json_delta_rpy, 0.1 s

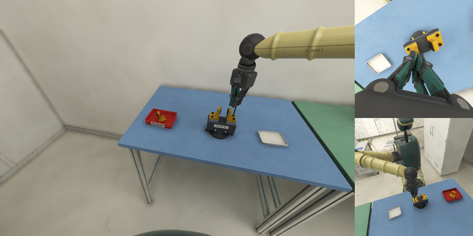R 714 -201 198, 1 0 -100, 77 64 0, 4. Base. Camera 135 8 549, 78 8 -63, 10 -99 0

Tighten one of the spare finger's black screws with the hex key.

{"arm": {"position": {"x": 1.5, "y": 1.3, "z": 0.0}, "rotation": {"roll": 0.0, "pitch": 0.1, "yaw": -6.6}, "grip": 0.00}}
